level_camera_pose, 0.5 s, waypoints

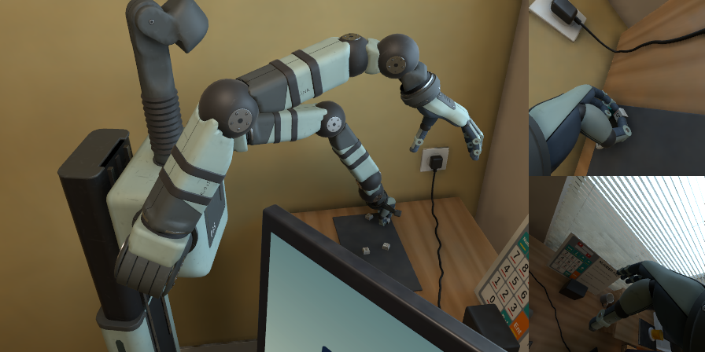R 291 501 801, 0 100 0, 99 0 -16, 81, tips 13 -10 103, 18 89 104, 3 90 105, -11 90 102. L 322 1056 1277, 2 100 -1, -57 1 -82, 6, tips 15 -25 90, 15 -51 91, 6 -36 58, -8 -34 53. Base. Camera 1065, -3 56 83, 100 6 0
R573625450500600500599500484081t500500500i500500500m500500500r500500500 L581764569502600499443501418006t500500500i500500500m500500500r500500500 B500500500

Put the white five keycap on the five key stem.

L573755566502600500465500406000t501493497i501505498m500500496r500500497 B501500500
